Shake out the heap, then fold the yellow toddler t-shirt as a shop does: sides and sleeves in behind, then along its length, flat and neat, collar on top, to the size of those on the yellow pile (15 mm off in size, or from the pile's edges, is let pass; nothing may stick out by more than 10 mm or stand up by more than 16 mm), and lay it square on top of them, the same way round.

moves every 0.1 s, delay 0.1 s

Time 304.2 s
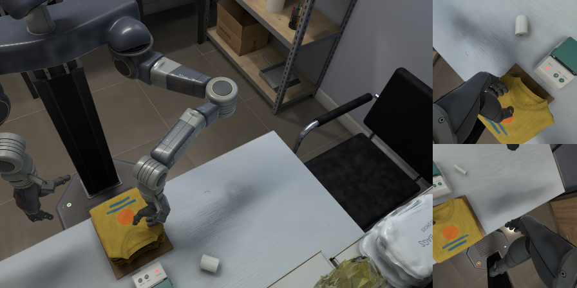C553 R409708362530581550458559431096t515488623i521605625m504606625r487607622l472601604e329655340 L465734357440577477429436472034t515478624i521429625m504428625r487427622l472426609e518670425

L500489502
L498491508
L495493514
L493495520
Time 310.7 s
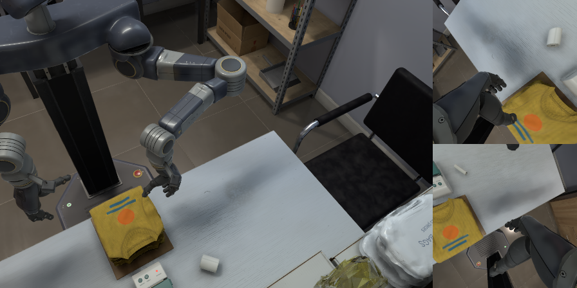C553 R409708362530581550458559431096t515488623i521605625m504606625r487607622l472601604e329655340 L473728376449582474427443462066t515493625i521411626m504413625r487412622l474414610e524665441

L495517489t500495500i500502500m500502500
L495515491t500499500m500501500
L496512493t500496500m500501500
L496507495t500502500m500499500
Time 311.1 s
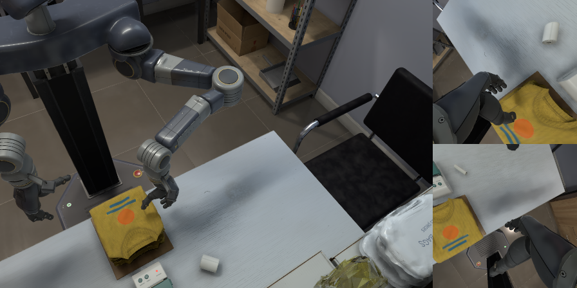C553 R409708362530581550458559431096t515488623i521605625m504606625r487607622l472601604e329655340 L471736370450582473428443461061t515490625i521414626m504415625r487414622l474415610e522669435

L495502497
L495499498
L495499499
L495499499
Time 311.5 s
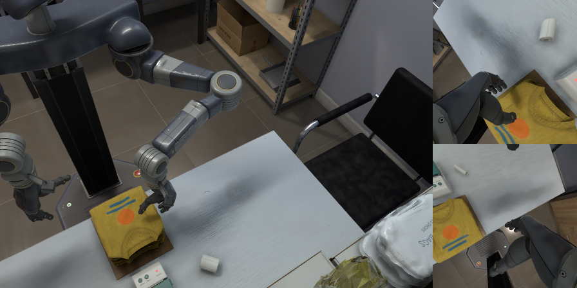C553 R409708362530581550458559431096t515488623i521605625m504606625r487607622l472601604e329655340 L469738368450582473427443461062t515492625i521414626m504414625r487414622l474415610e521671432

L495499498
L495500498
L495500498
L495499498
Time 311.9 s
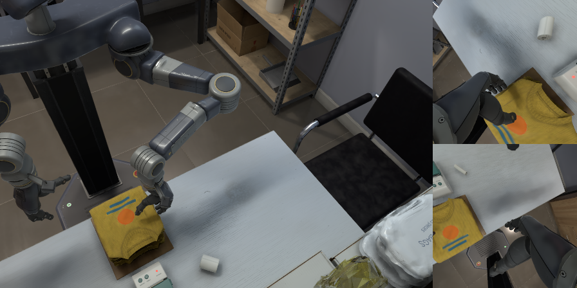C553 R409708362530581550458559431096t515488623i521605625m504606625r487607622l472601604e329655340 L467738367450582473427443461062t515492625i521414626m504414625r487414622l474415610e520671430

L495499498e498496495
L496499499e499497497
L498500499
L499500500
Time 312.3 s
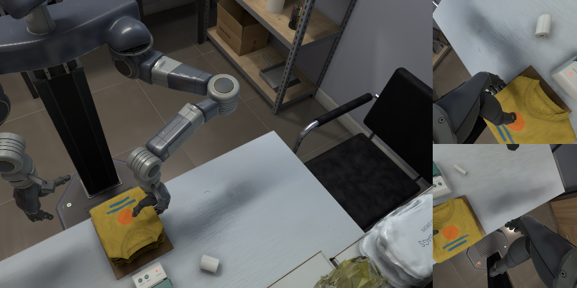C553 R409708362530581550458559431096t515488623i521605625m504606625r487607622l472601604e329655340 L465738366450582473427443461062t515492625i521414626m504414625r487414622l474415610e519670428

hold
L501499502
L502499503
L504499504
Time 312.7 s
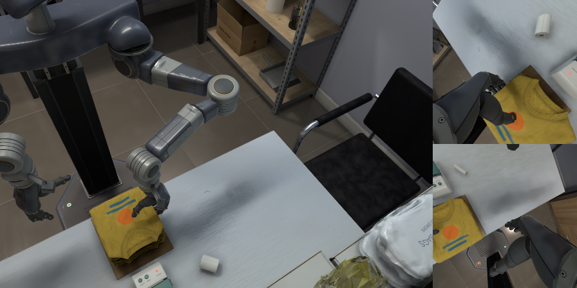C553 R409708362530581550458559431096t515488623i521605625m504606625r487607622l472601604e329655340 L465738366450582473427443461062t515492625i521414626m504414625r487414622l474415610e519670428

L505500504
L506500504
L506500505
L505499505
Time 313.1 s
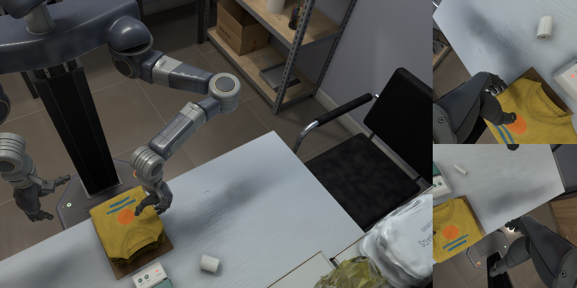C553 R409708362530581550458559431096t515488623i521605625m504606625r487607622l472601604e329655340 L468738367450582473427443461062t515492625i521414626m504414625r487414622l474415610e520670430

L505499504
L505499503
L503500503
L501500502
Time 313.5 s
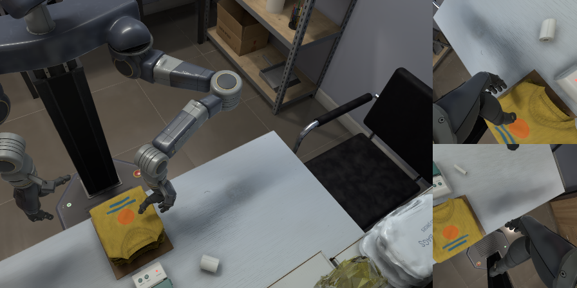C553 R409708362530581550458559431096t515488623i521605625m504606625r487607622l472601604e329655340 L470738369450582473427443461062t515492625i521414626m504414625r487414622l474415610e521670433

hold
hold
L498499504
L497499507500501500500
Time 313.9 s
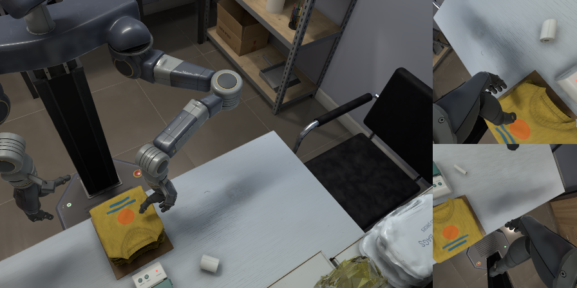C553 R409708362530581550458559431096t515488623i521605625m504606625r487607622l472601604e329655340 L470738369450582473427443461062t515492625i521414626m504414625r487414622l474415610e522670433

L495500509500502500500
L493500511500502500500e501497502
L493500511499502500500
L494499511499502501500
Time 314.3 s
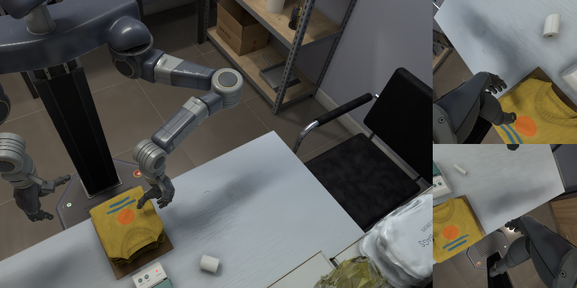C553 R409708362530581550458559431096t515488623i521605625m504606625r487607622l472601604e329655340 L468738373449582474426443463062t515492625i521414626m504414625r487414622l474415610e522670434

L494499510500502501500
L495500507
L496500503
L496500500
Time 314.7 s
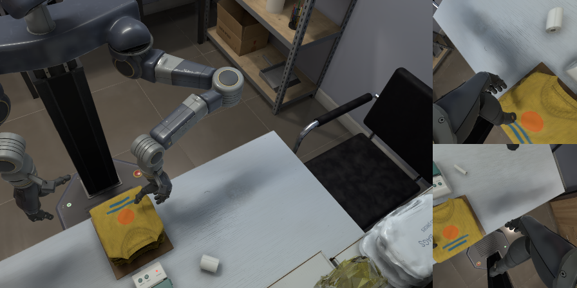C553 R409708362530581550458559431096t515488623i521605625m504606625r487607622l472601604e329655340 L466738376448582475426442465062t515492625i521414626m504414625r487414622l474415610e523670436

L495499498
L495499498
L494500498
L494500497
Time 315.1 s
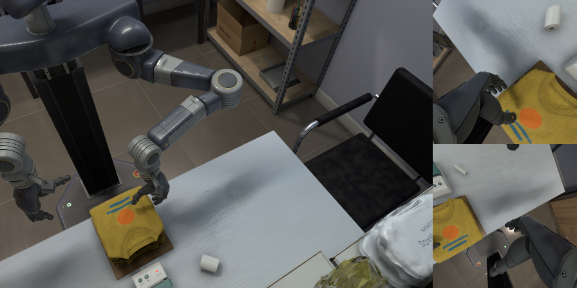C553 R409708362530581550458559431096t515488623i521605625m504606625r487607622l472601604e329655340 L464738375448582475426442465062t515492625i521414626m504414625r487414622l474415610e522670434

L495499497
L495499498
L495500499
L497500499
